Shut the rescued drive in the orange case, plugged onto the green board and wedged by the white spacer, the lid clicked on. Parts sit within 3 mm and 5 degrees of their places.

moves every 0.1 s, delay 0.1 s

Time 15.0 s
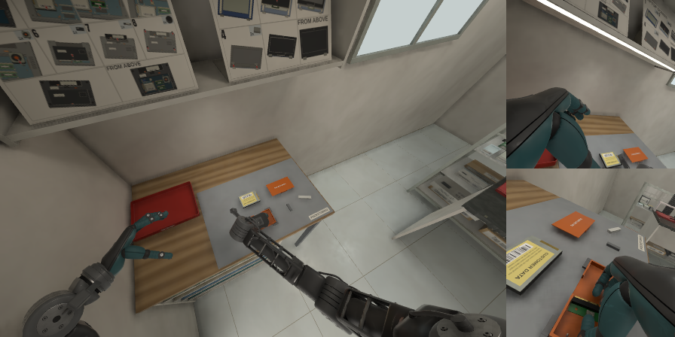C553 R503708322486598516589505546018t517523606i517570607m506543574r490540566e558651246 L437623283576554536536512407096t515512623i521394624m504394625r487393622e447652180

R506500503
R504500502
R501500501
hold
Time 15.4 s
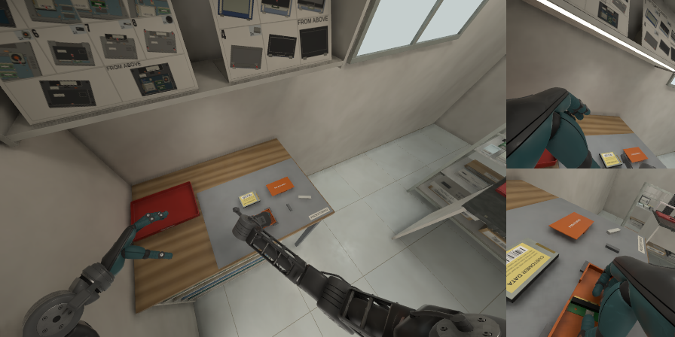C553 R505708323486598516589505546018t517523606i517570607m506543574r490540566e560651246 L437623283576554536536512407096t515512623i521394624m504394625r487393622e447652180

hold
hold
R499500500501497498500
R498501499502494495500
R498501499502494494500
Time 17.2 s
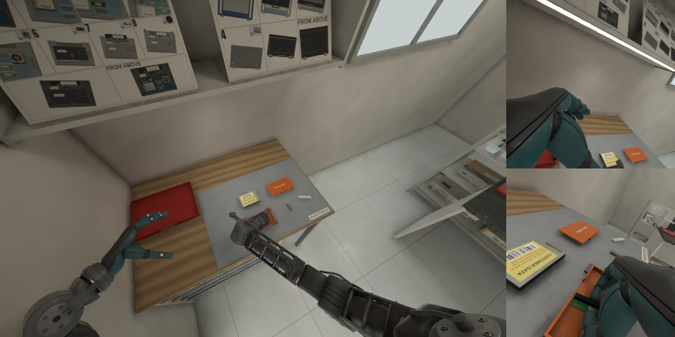C553 R504708323492598519584496555011t517528607i518564608m506543574r490540566e560651247 L437623283576554536536512407096t515512623i521394624m504394625r487393622e448652180

Rt500501500i500498500
hold
R500499500r500500499
R500497499
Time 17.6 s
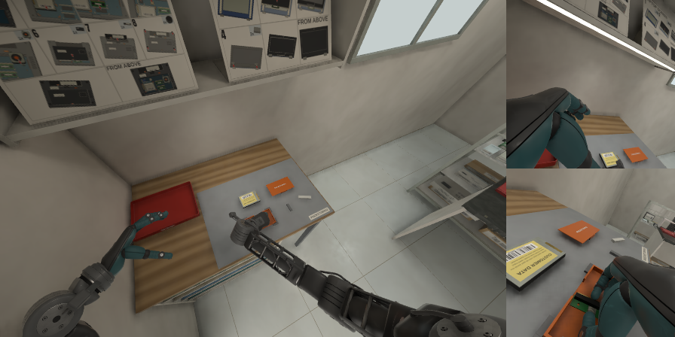C553 R504708323492598519584496555011t517528607i518564608m506543572r490540564e560651247 L437623283576554536536512407096t515512623i521394624m504394625r487393622e447652180

R500494499
R499490500
R498487499500501500500
R493490496500503500500
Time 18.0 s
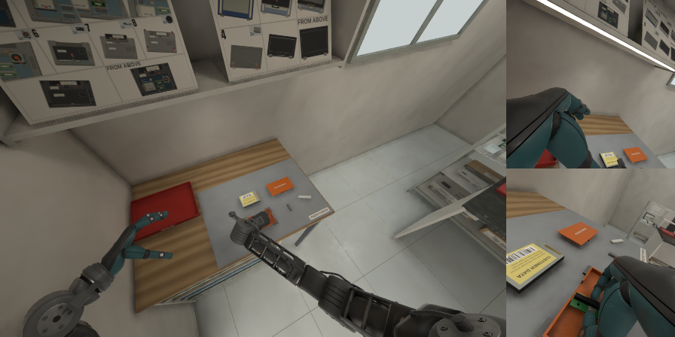C553 R504706323492598519584496555011t517528607i518564608m506543572r490540564e561651247 L437623283576554536536512407096t515512623i521394624m504394625r487393622e447652180

R488495493500505500500
R485498492500506500500e485498502
R485500492500506500500e485497502
R486500492500506500500e487496505
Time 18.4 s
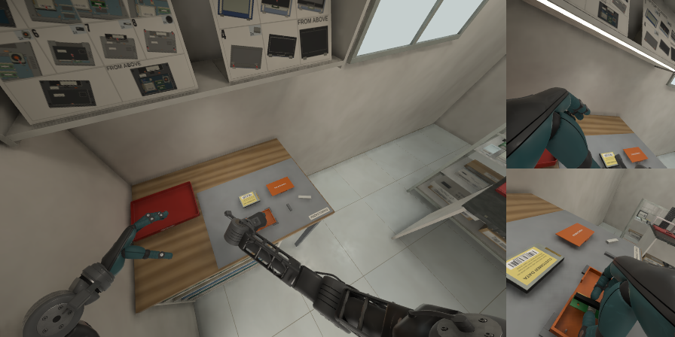C553 R500703320493598520587496549011t517528607i518564608m506543572r490540564e556650247 L437623283576554536536512407096t515512623i521394624m504394625r487393622e448652180

R486500491500506500500e489496508
R492500494e494498506
R497500498
hold
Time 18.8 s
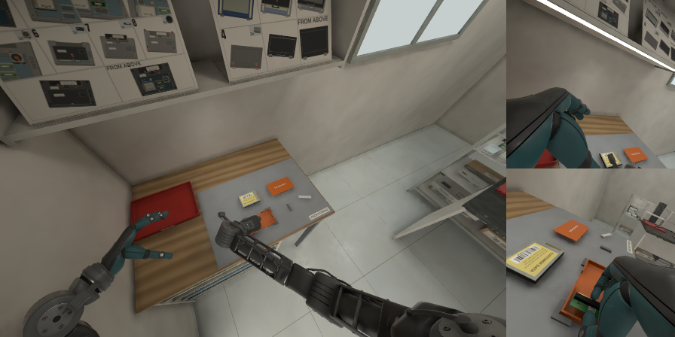C553 R495703317495598521591496542011t517528607i518564608m506543572r490540564e551649249 L437623283576554536536512407096t515512623i521394624m504394625r487393622e448652180

hold
R500504501501500501500
R500508501503500502500
R500509500
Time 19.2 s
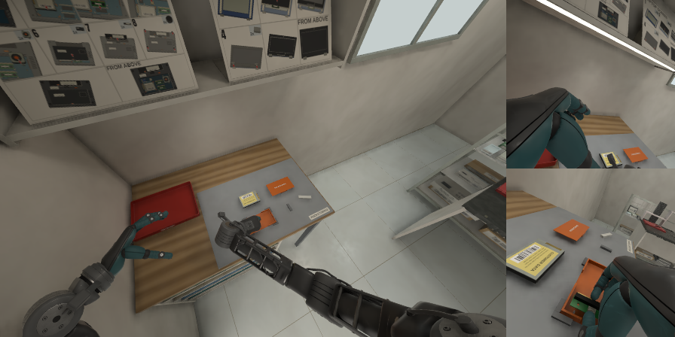C553 R495704317494598521591496542011t517528607i518564608m506543572r490540564e551649249 L437623283576554536536512407096t515512623i521394624m504394625r487393622e447652180

R499507499e503499505
R498504500e504498508
R499502500e503499507
R500503500
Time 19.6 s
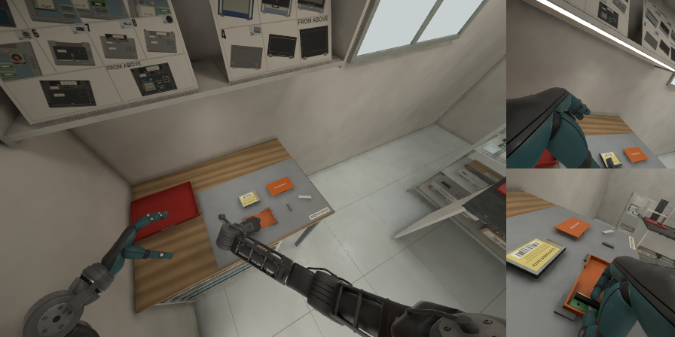C553 R494707317493597523591497542010t517528606i518564609m506543572r490540564e552649251 L437623283576554536536512407096t515512623i521394624m504394625r487393622e447652180

R500505500
R500506500
R501507500
R502507500
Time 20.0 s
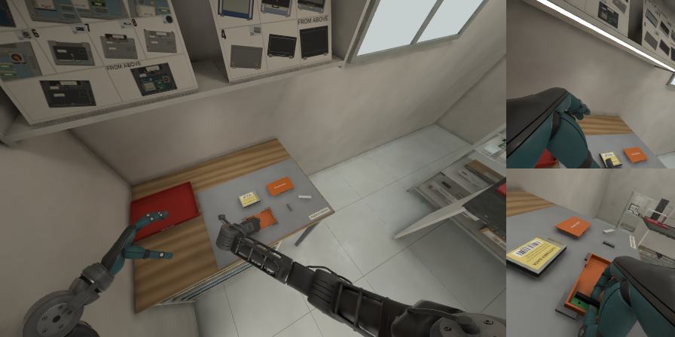C553 R494707317492597523591497542010t517529604i517564609m506543572r490540564e553648251 L437623283576554536536512407096t515512623i521394624m504394625r487393622e447652180

hold
hold
R501501500501500497500
R501498500502500494500
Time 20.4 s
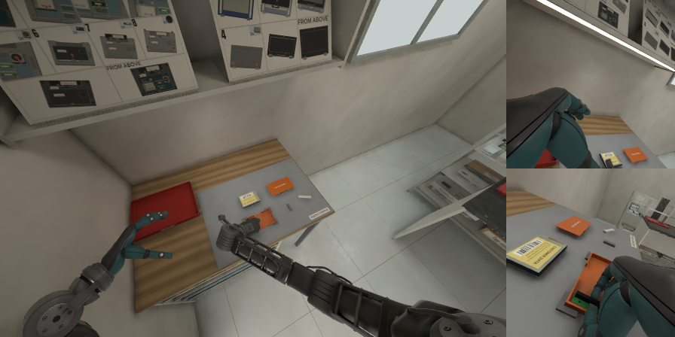C553 R494708317492597523591497542009t517530604i517564609m506543572r490540564e553649251 L437623283576554536536512407096t515512623i521394624m504394625r487393622e448652180

R500498499502500494500
R500500499
R500502500
R500503500500500499500
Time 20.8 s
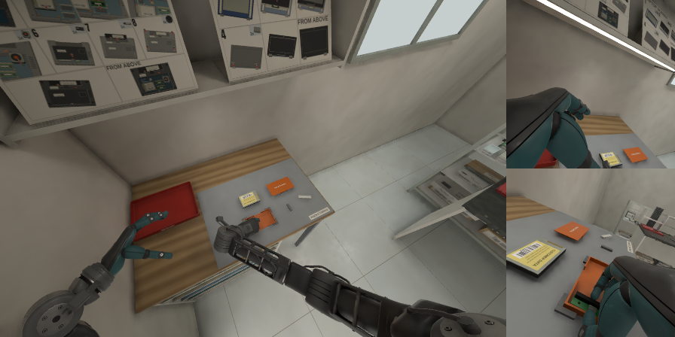C553 R494707317498597526590490542010t517529606i517564609m506543572r490540564e551648252 L437622283576554536536512407096t515512623i521394624m504394625r487393622e447652180

R500504500
R501504500
R501504500
hold
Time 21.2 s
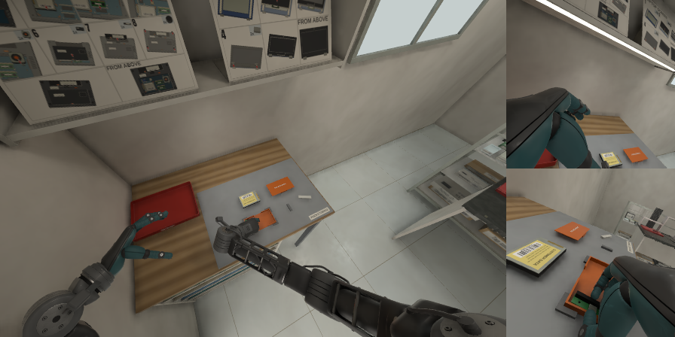C553 R494707317498596526590490542009t517529605i517564609m506543572r490540564e550648252 L437623283576554536536512407096t515512623i521394624m504394625r487393622e447652180

hold
R501502500500499500500
R501500500500497500500
R500500500500496499500
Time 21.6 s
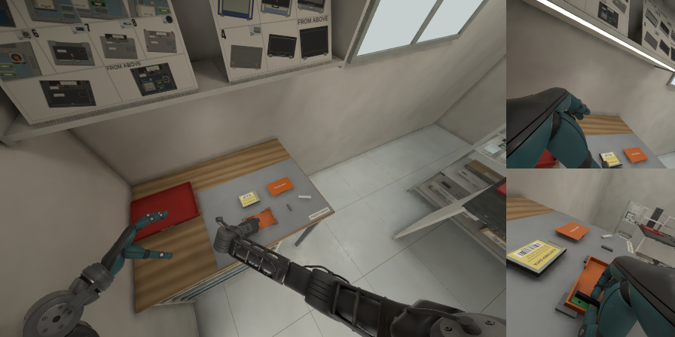C553 R494707317498596526590490543009t517529605i517564609m506543572r490540564e551648252 L437623283576554536536512407096t515512623i521394624m504394625r487393622e447652180

R499501500499497499500
R499502500
R500503499
R500504499500501500500
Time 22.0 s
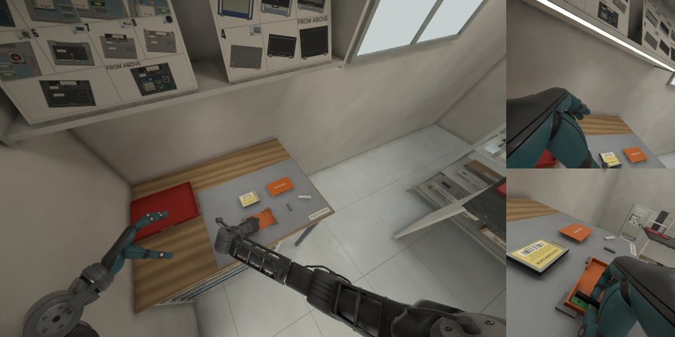C553 R494707317498597526588490546010t517529605i517564609m506543572r490540564e552648252 L437623283576554536536512407096t515512623i521394624m504394625r487393622e447652180

R500504500
R500504500
hold
hold
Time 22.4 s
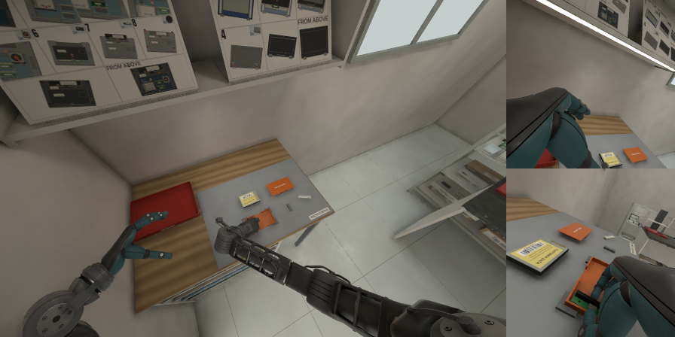C553 R494707317498597526588490546009t517530604i517564609m506543572r490540564e551648252 L437623283576554536536512407096t515512623i521394624m504394625r487393622e447652180

R501502500500501500500t500501501i501494496m500500499
R501500500i501495497
Rt500501500i500499499m500500499
Rt500498500i500502501m500500501
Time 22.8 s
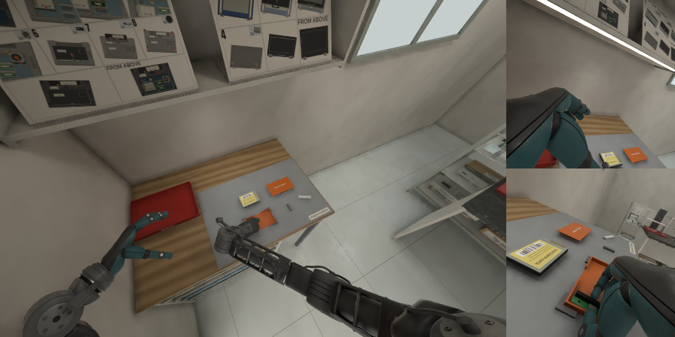C553 R494707317498597526589490545009t518530605i518564608m506543571r490540564e552648252 L437623283576554536536512407096t515512623i521394624m504394625r487393622e447652180

Rt499496501i499504501m500500501
Rt499494501i499505500
hold
Rt500498500i500503499m500500501r500500501
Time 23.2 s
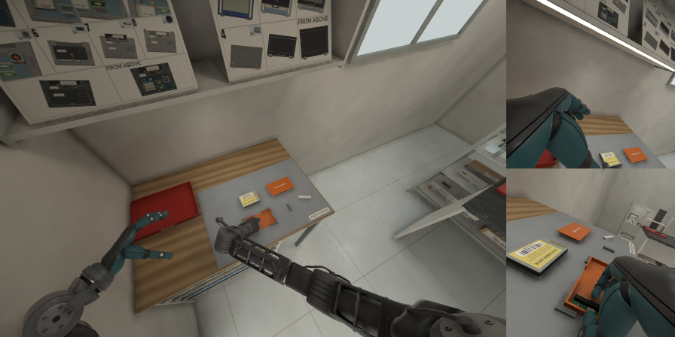C553 R494707317498597526589490545014t517527605i517568609m506543572r490540564e551648252 L437622283576554536536512407096t515512623i521394624m504394625r487393622e447652180

Rr500500502
R500499499t500500501m500500502
R501491499t500499501
R502483497
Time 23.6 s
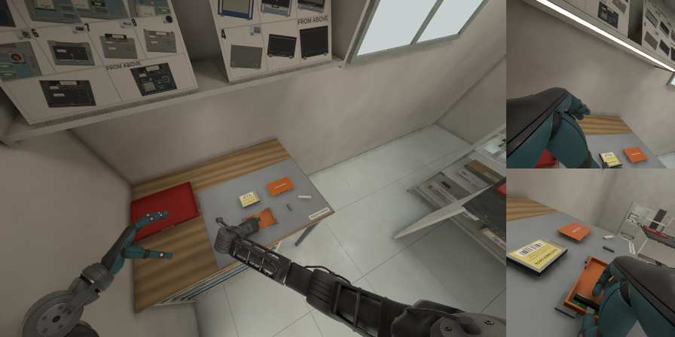C553 R494707317498597526589490545017t517525606i517571608m506543574r490540565e551648252 L437622283576554536536512407096t515512623i521394624m504394625r487393622e447652180

R505483493499501502500
R507487488498502503500i500499499
R509489485498502504500
R510490486498501503500e516503492
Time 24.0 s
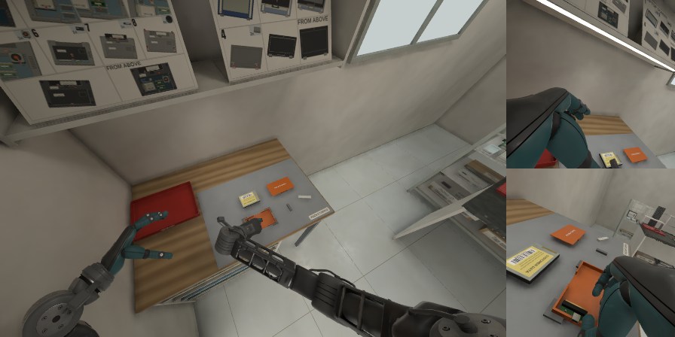C553 R496700313495597524590494543018t517524606i517570608m506543574r490540565e555649249 L437622283576554536536512407096t515512623i521394624m504394625r487393622e447652180

R507494491499501502500r500500501e511502497
hold
hold
hold
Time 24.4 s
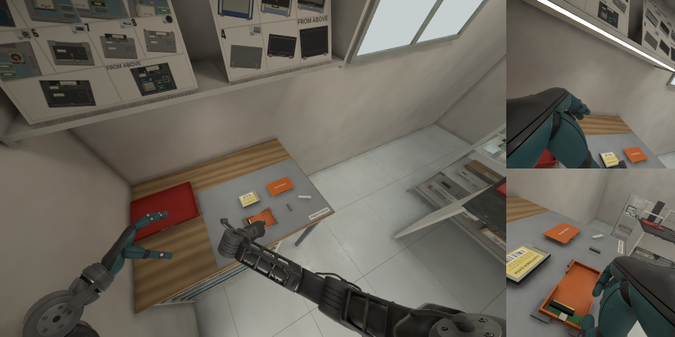C553 R498698310493597523590497542018t517524606i517570607m506543574r490540566e560651247 L437623283576554536536512407096t515512623i521394624m504394625r487393622e447652180

Ri500500501
Rt500498504i500504506m500500504
Rt501489513i501515515m499502521
Rt502477517i502527516m498523542
Rt498470513i506527511m500555545
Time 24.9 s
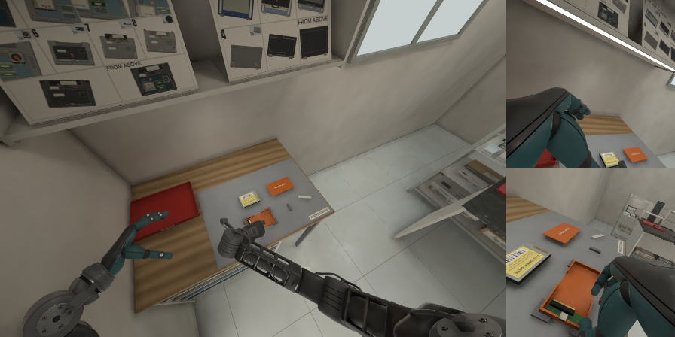C553 R498698310493597523590497542029t518518615i517580619m506543587r490540566e560650247 L437623283576554536536512407096t515512623i521394624m504394625r487393622e447652180

Rt499476505i506519502m501554529
Rt498487499m502537509
Rt499494498i502504499m501518500
hold
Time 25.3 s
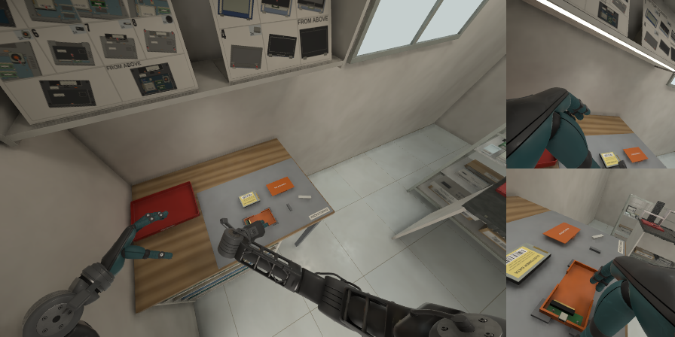C553 R498698310493597523590497542096t516490624i523604625m506599626r490540566e560650247 L437623283576554536536512407096t515512623i521394624m504394625r487393622e447652180

hold
hold
hold
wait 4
R500499515499485498500t500504501i500497501m500498500
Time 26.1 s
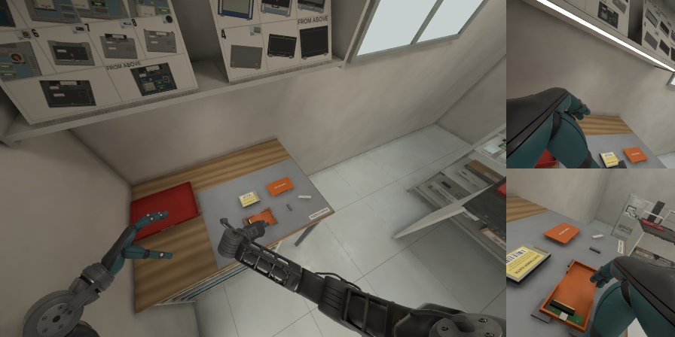C553 R498698310493597523590497542096t515487623i524606624m506606625r490540566e560650247 L437623283576554536536512407096t515512623i521394624m504394625r487393622e447652180

R501497530498471496500t500509502i500491502m500496500
R503495538497466494500i500492501m500495500
R502495538497465494500m500495500
R501496537497465495500m500495500e530487530
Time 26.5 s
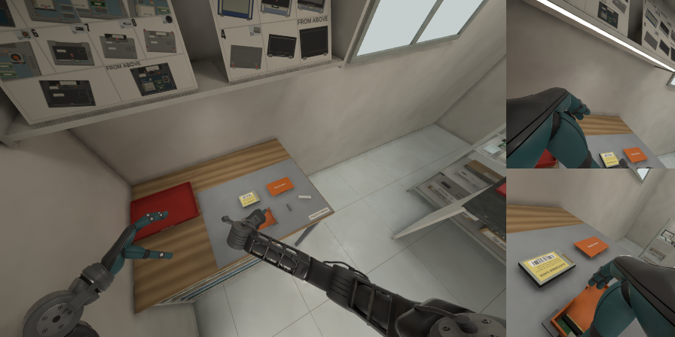C553 R499697322492598516567493574089t515495624i524598626m506602625r490540566e567649255 L437623283576554536536512407096t515512623i521394624m504394625r487393622e447652180

R501496537497465496500t500503500i500499500m500499500r500500499e529485530
R502496537497465495500t500510501i500496501m500497500r500500498e526483530
R501496536498465495500t500499500i501500500m500499500r499500500e523482529
R501496537498466496500i500501500r500500501e520479529
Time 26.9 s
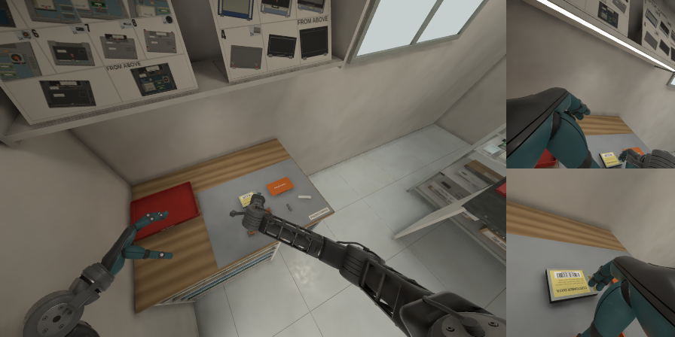C553 R499696337494600507520494598080t515501625i524595626m506598625r490540565e578643268 L437623283576554536536512407096t515512623i521394624m504394625r487393622e448652180

R501496537497466496500r500500501
R501496537497465495500
R500496534497467495500
R500497522498480498500
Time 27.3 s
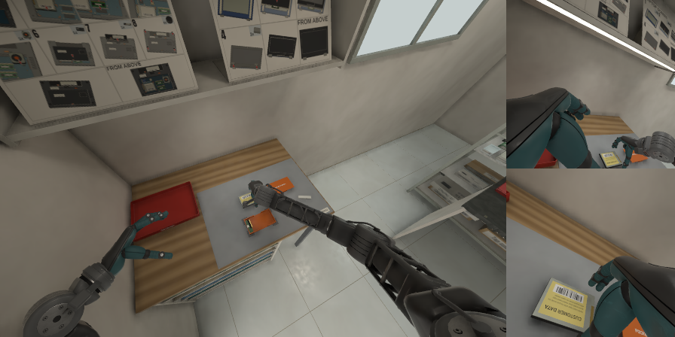C553 R499694353499600501470499595086t515496625i524597626m506597625r490540566e584634280 L437623283576554536536512407096t515512623i521394624m504394625r487393622e448652180

R500499508499493500500
hold
hold
R489506495501500501500
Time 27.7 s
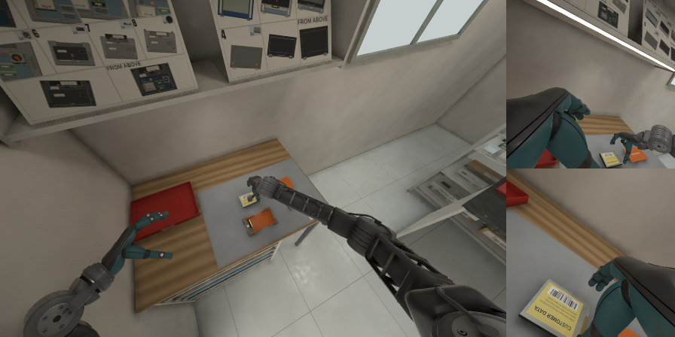C553 R499694356501600499458501591086t515496625i524597626m506597625r490540566e585630285 L437623283576554536536512407096t515512623i521394624m504394625r487393622e448652180

R480512489
R482516488
R491515494500499500500
R498513499
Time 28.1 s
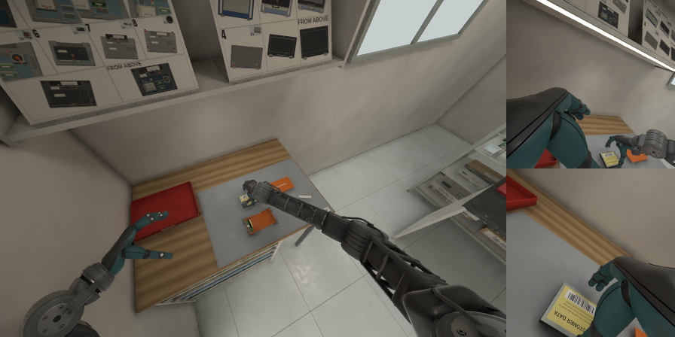C553 R493699353500600500458500591086t515496625i524597626m506597625r490540566e580632283 L437623283576554536536512407096t515512623i521394624m504394625r487393622e448652180

R500512500
R500508499
hold
hold
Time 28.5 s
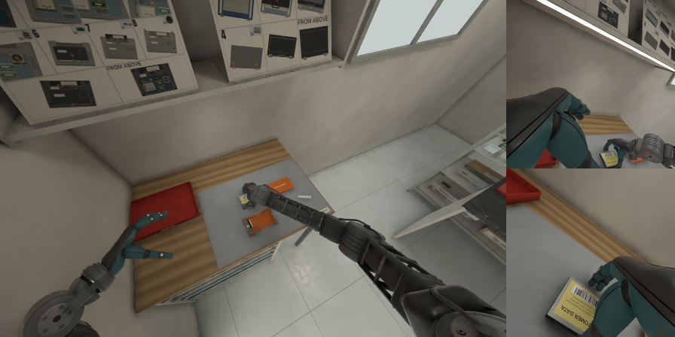C553 R493703352500600500457500590086t515496625i524597626m506597625r490540566e578634282 L437623283576554536536512407096t515512623i521394624m504394625r487393622e448652180

Rt500504500i500496500m500495500
hold
Ri500496500m500495500
Rt500503500i500496500m500495500
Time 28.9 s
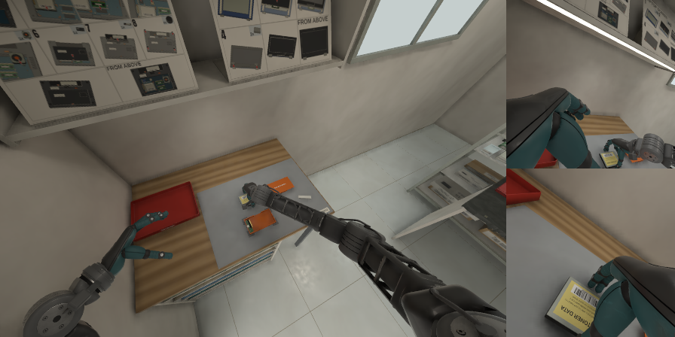C553 R493703352500600500457500590079t515500625i524593626m506593625r490540566e579634282 L437623283576554536536512407096t515512623i521394624m504394625r487393622e448652180

Rt500503500i500496500m500495500
Rt500503500i500496500m500495500
Rt500503500i500496500m500495500
Rt500503500i500496500m500495500
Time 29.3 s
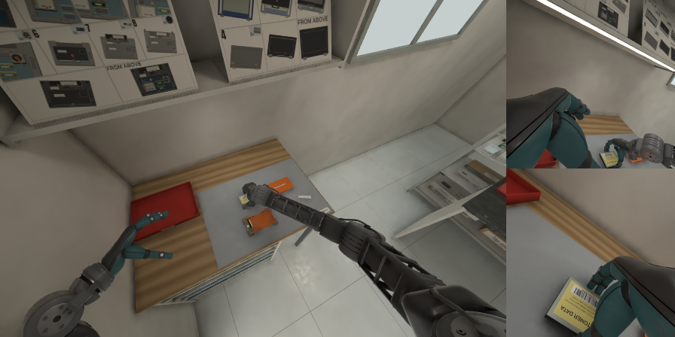C553 R493703352500600500457500590071t515503625i524589626m506588625r490540566e579634282 L437623283576554536536512407096t515512623i521394624m504394625r487393622e448652180

Ri500496500m500501500
Rt500498500i500496500m500501500
Rt500504500i500498500m500497499
Rt500520499i499491499m500489498r500500498
Rt502535496i499485499m500483497r500500497
Rt502539494i499482498m500482496r500500497
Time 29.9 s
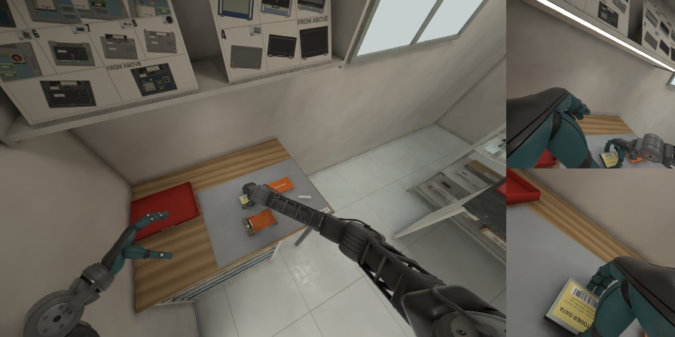C553 R493703352500600500457500590066t515504625i524585625m506585625r490540566e578634282 L437623283576554536536512407096t515512623i521394624m504394625r487393622e448652180

Rt502539493i499480498m500480496r500500497
Rr500500497
Rr500500497
Rt503539493m499480496r500500497
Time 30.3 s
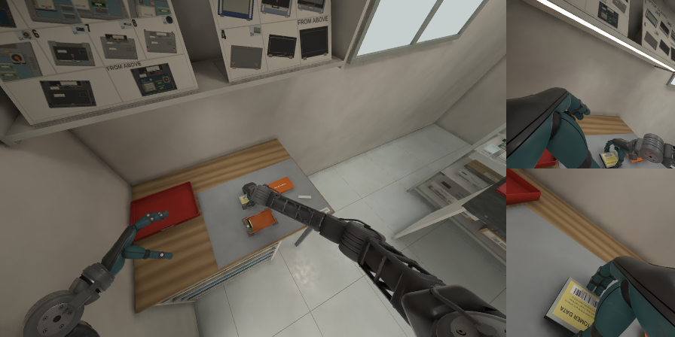C553 R493703352500600500457500590064t515506625i524585625m507585625r490540562e578634282 L437623283576554536536512407096t515512623i521394624m504394625r487393622e448652180

hold
R500498500r500501497
R500489499500496500500
R501480497500490500500
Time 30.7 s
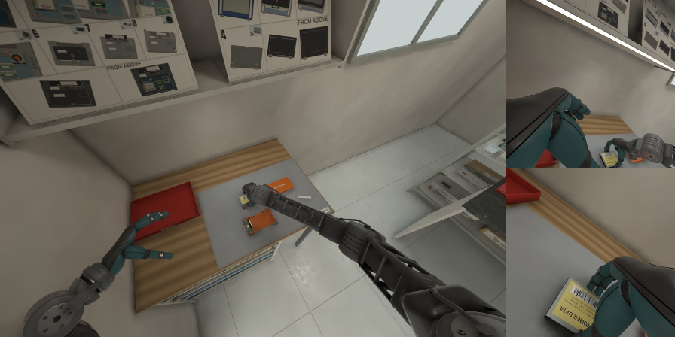C553 R493703352500600500457500590064t515506625i524585625m506585625r490540558e579634282 L437623283576554536536512407096t515512623i521394624m504394625r487393622e448652180

R504482495500481500500r500501499
R506490491500472500500e524482513
R506496489500466500500
R506498489500464500500r500501499
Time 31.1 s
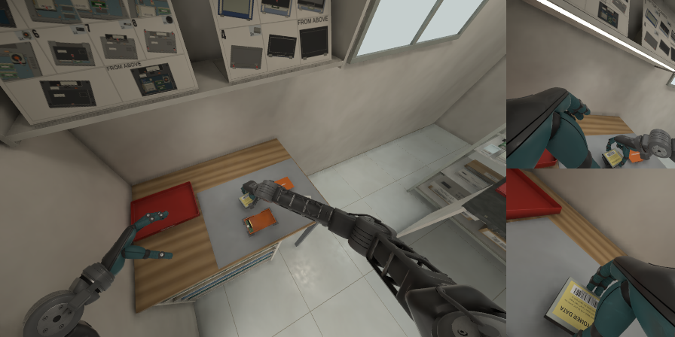C553 R494696350500600500435500576064t516506625i524585625m506585625r490542557e586629286 L437623283576554536536512407096t515512623i521394624m504394625r487393622e448652180

R507500489500463500500
R507500489500462500500
R507500489500462500500
R506500489500462500500
